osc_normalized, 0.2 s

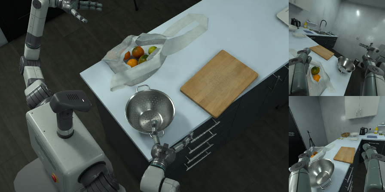R 422 -266 374, 84 54 -7, 54 -84 -6, 126, tips 0 -75 146, 12 74 147, -12 74 147. L 490 425 401, 49 -87 -7, -81 -48 33, 126, tips 0 75 145, 12 -74 147, -12 -74 147. Camera -11 -750 1722, 28 43 -86, 80 -59 -4

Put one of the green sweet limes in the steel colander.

[0.000, 0.000, 0.000, 0.000, 0.000, 0.000, -1.00, 0.000, 0.000, 0.000, 0.000, 0.000, 0.000, 0.000, 0.000, 0.000, 0.002, 0.000, -0.004, 0.000, 0.000, 0.000, -1.00, 0.000, -0.006, 0.000, 0.000, 0.006, 0.000, 0.000, 0.006, 0.000]
